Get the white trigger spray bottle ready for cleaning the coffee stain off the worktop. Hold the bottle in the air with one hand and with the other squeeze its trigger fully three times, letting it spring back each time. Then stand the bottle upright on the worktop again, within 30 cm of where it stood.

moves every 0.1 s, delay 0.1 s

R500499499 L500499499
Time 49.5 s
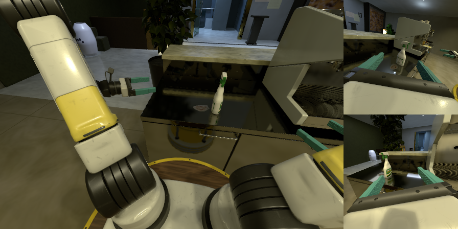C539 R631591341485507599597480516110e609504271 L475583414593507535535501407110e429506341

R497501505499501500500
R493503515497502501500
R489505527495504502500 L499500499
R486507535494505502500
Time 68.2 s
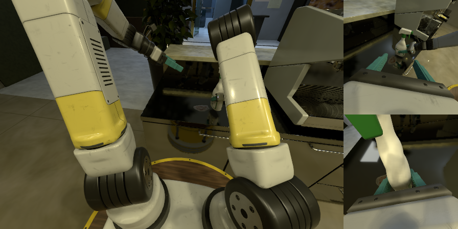C539 R576628443491564576599500511057e538518351 L508563421579556527533499406085e453488322

R501512498
R500506498
R500502498
hold
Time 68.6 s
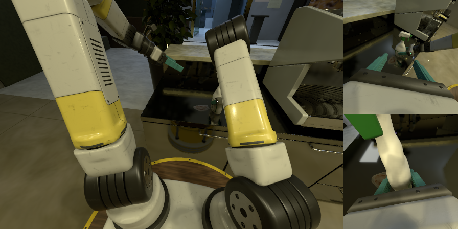C539 R576634443491564577599500511057e538523355 L508563421579556527533499406085e453488322

hold
hold
R500500500499501500539
hold
R500500499500500500500
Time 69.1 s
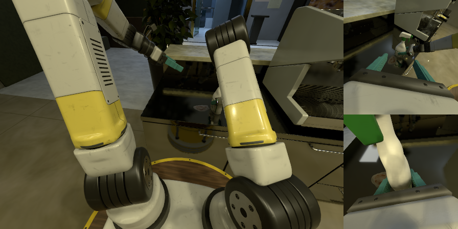C539 R577634443492564576599500511057e538523355 L508563421579556527533499406085e453488322

hold
hold
hold
R500496494
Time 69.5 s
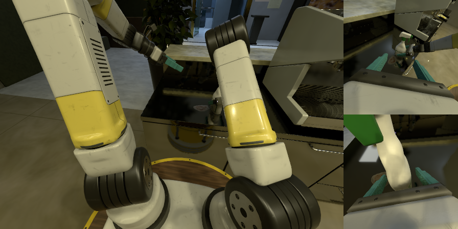C539 R577634443492564576599500511096e538523355 L508563421579556527533499406085e453488322

R501489486
R503481478
R504475470e501476481
R504471465e502472475
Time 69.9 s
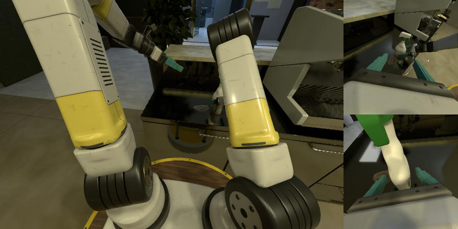C539 R577630438492564576599500510096e538518351 L508563421579556527533499405085e453488322

R505468462e506468469
R505468462e509468466
R504472465
R503477472
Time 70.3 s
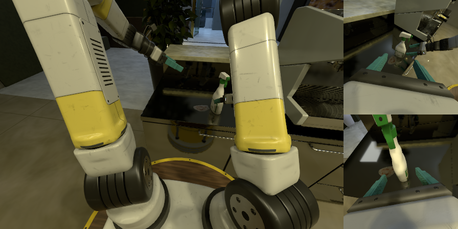C539 R579616423492564576599500510096e540504338 L508563421579556527533499405085e453488323

R502482479
R502488486
R501495493
hold
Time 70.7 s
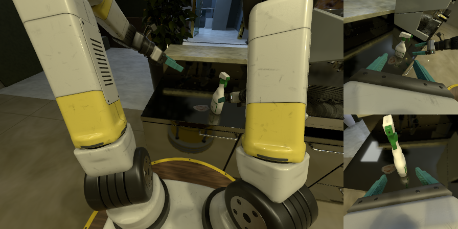C539 R580609413492564576599500510096e543496327 L508563421579556527533499405085e453488323

R500500499
hold
hold
hold
